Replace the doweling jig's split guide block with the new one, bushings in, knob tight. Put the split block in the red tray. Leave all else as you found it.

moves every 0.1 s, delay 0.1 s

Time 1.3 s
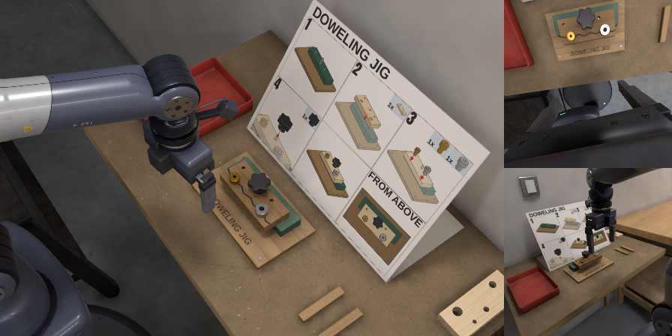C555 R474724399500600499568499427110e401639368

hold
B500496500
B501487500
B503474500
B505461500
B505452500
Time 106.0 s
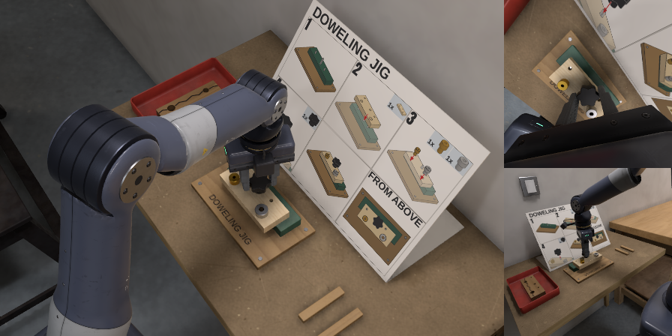C555 R505748415501600500600499500039e463646355

R500499498500559502500
R500499498500560502500
R499499498501560502500
R499499498501559502500
R499499498501559502500
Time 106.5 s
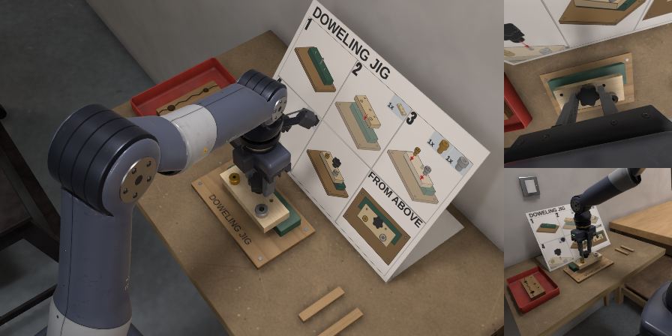C555 R505748415501600500544499410039e463646356

R499499498501559502500
R499499498501558502500
R499499498501560501500
R499499499501558501500
R499499499501560501500
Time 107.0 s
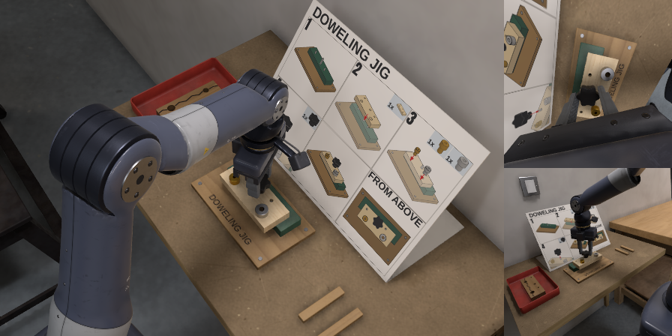C555 R505748415500600499438499421038e463646356

R499499499501559500500
R499499499501559500500
R499499499501559500500
R499499499501558500500
R499499499501543500500
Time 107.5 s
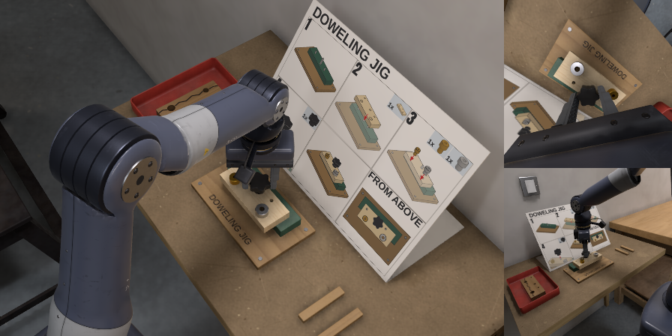C555 R505748415500600500402500522038e463646356

R500499499501519500500
hold
hold
R500499499500500500510
hold
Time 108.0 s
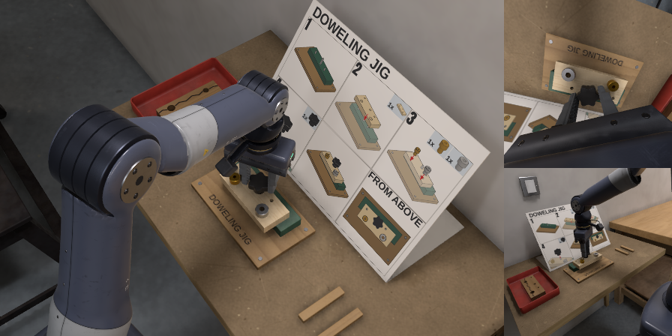C555 R505748415500600500407500538039e463646356

hold
hold
R500500500501495500500
R500500500501476500500
R500499499500458500500
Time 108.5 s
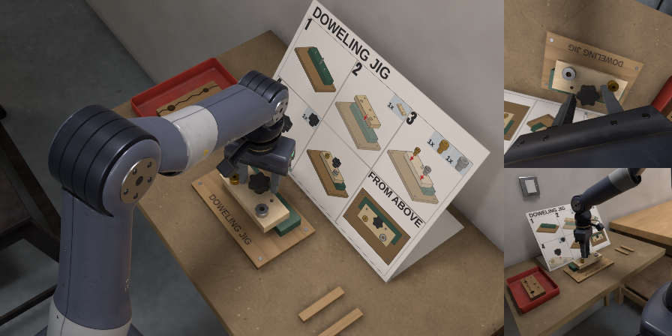C555 R505748415500600501403500523048e463646356

R500499499500450499500
R499500499500448499500
R499500499500449500500
R500499499500449500500
R501499499500449500500
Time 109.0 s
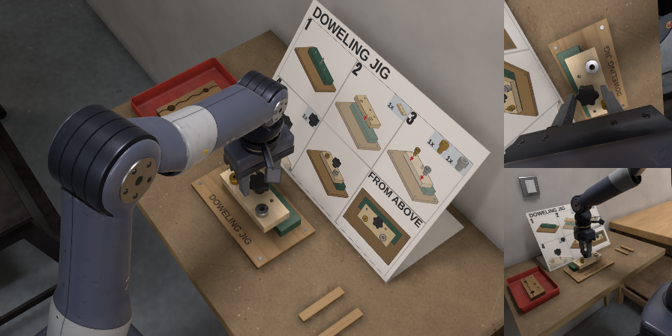C555 R505748415500600500426500433048e463646356

R500500499500448499500
R500500500500447499500
R500499500500448500500
R500499499500448500500
R500500499500449500500
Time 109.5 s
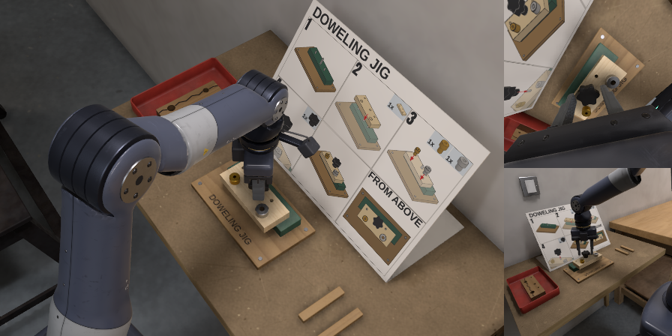C555 R505748415500600500516500401048e463646356

R500500499500449500500
R500499499500454500500
R500499499500472500500
hold
hold
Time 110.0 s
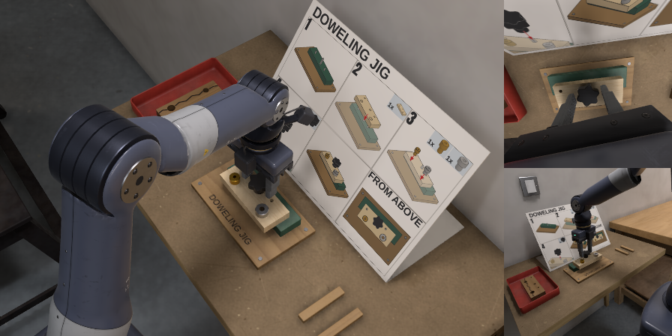C555 R505748415500600500571500430048e463646356

R500500499501500500460
R500500499501500500460
R500499499500500500460
R500499500500500500490
R500499500500501500490
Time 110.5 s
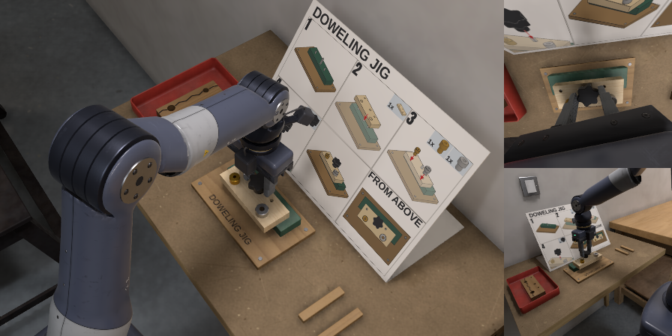C555 R505748415500600501571501430039e463646356

R500499500500515500490
R500499499500537500500
R500499499500552500500
R500499499500556501500
R500499499500556501500
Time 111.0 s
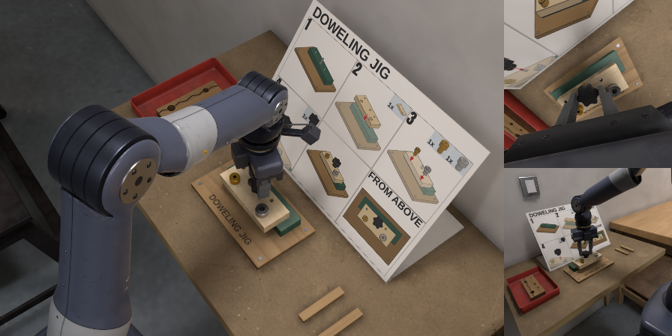C555 R505748415500600501511501401039e463646355

R500499499500556501500
R500499499500556501500
R500499499500557501500
R500499499500551501500
R500499499500540501500
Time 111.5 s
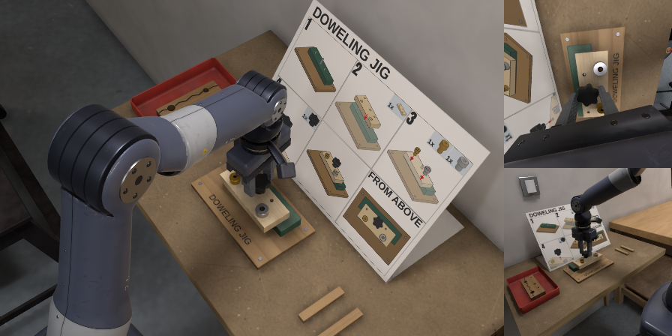C555 R505748415501600500420501440039e463646356

R500499498500534501500
R500499498500533501500
R500499498501534501500
R500499498501533501500
R500499498500525501500
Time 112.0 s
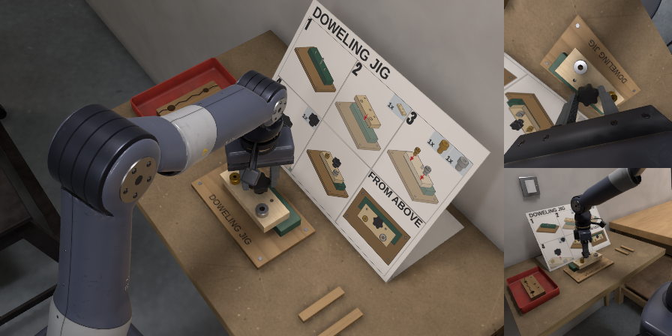C555 R505748415501600501400501498040e463646356

R500499499500513501500
hold
hold
R500499499500501500527
hold
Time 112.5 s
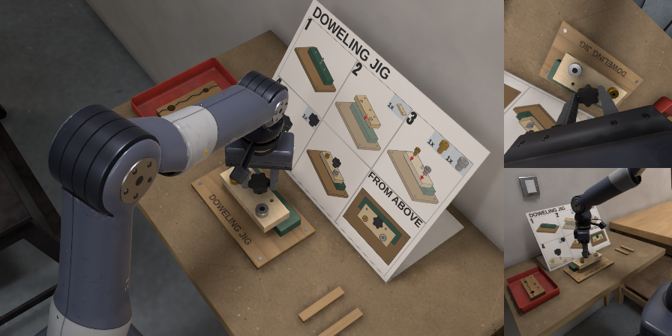C555 R505748415500600500400500508040e463646356

hold
hold
hold
hold
R500498500
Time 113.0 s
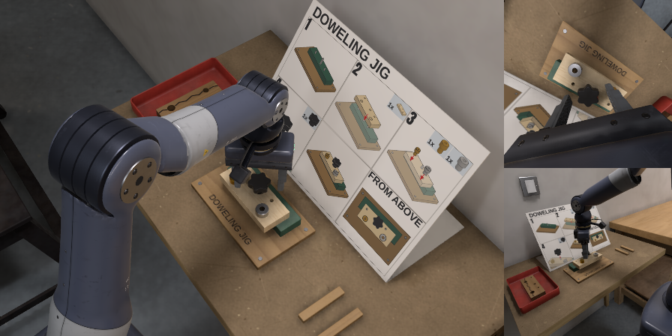C555 R505748415500600500400500509066e463646356

R500493500
R500487499
R500482499
R499479499
R497474498
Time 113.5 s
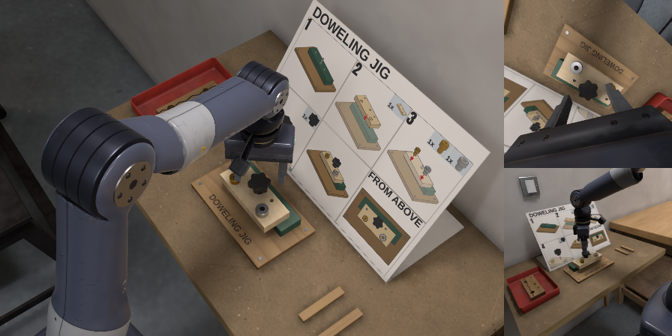C555 R505741415500600500400500509066e461645353

R495468495
R489463491
R483463488
R483470487
R487481490
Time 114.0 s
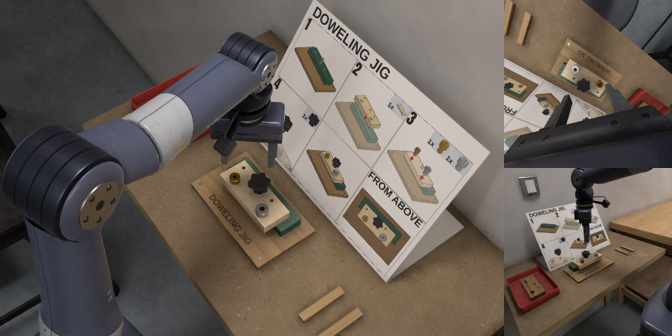C555 R498723410501600500400501509066e453641343

R493491494500500501500
R498497498
hold
hold
hold
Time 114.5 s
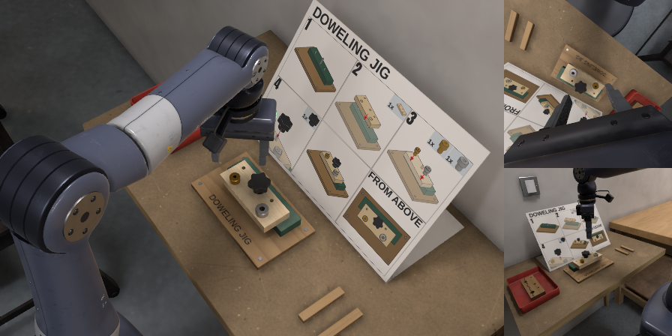C555 R496720409500600500400500509066e452641341

hold
hold
hold
hold
hold
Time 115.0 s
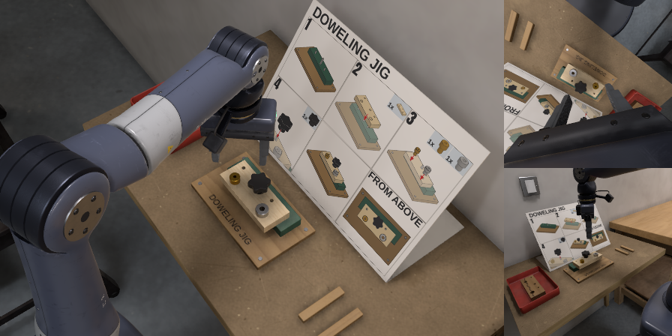C555 R497720409500600500400500509066e452641341

hold
hold
hold
hold
hold
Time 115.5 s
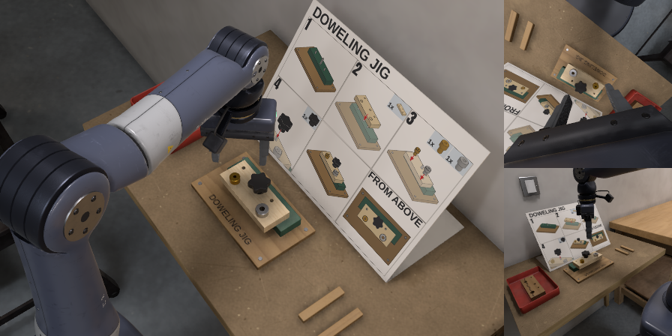C555 R497720409500600500400500509066e452641341

done
